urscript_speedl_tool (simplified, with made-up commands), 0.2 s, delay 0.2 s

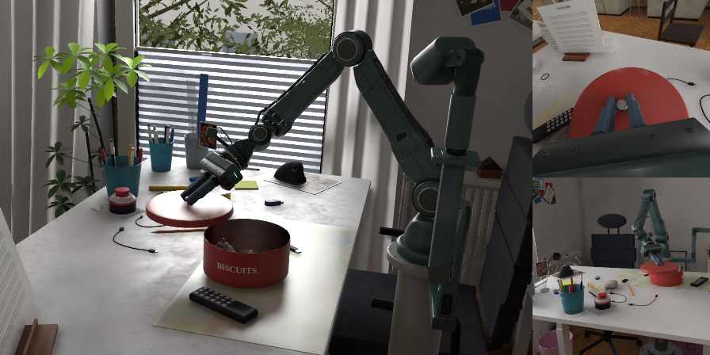R -152 506 1374, -71 57 -42, -51 -1 86, 20. Camera 658, 2 31 95, 100 -5 0

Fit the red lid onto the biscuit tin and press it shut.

speedl(in_tool([-0.086, 0.023, -0.118, 0.00, 0.00, 0.00]), a=5)
rq_move(254)
